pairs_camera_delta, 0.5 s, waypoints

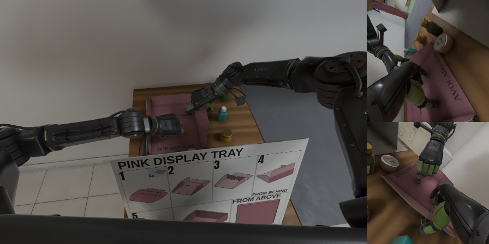R 60 -30 687, -14 58 80, -96 11 -24, 33, tips 15 13 109, 15 80 110, 6 44 74, -10 40 66, -22 39 60. L -49 44 646, -6 20 98, -98 17 -10, 49, tips 10 -2 124, 13 -89 125, 6 -43 74, -10 -41 65, -21 -40 59. Base. Head 2 56. Camera 574, 0 -56 -83

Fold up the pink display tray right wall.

R: position x=-53 y=-5 z=-22 rotation rx=-2.4 ry=-7.5 rz=+5.1 grip=-1 thumb thumb_x=+0 thumb_y=+1 thumb_z=+0 middle middle_x=+0 middle_y=+0 middle_z=+0 ring ring_x=+0 ring_y=+0 ring_z=+0 little little_x=+0 little_y=+0 little_z=+0 | L: position x=-5 y=+8 z=+11 rotation rx=-1.0 ry=-0.3 rz=+0.4 grip=+3 thumb thumb_x=+5 thumb_y=+1 thumb_z=+0 index index_x=+3 index_y=-3 index_z=+0 middle middle_x=+0 middle_y=+0 middle_z=+0 ring ring_x=+0 ring_y=+0 ring_z=-1 little little_x=+0 little_y=+0 little_z=+0 | base forward=+0 left=+0 turn_left=+0.0
